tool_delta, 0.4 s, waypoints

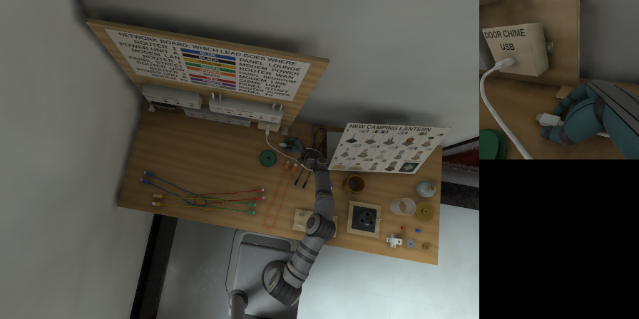R 240 1345 335, -76 64 10, 14 0 99, 13, tips 13 21 105, 13 57 105, 5 37 63. Base. Camera 1356, 1 98 19, 100 -1 0

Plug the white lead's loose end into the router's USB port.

R498500501500500500495t499503499i500496500m500500500 B500500500
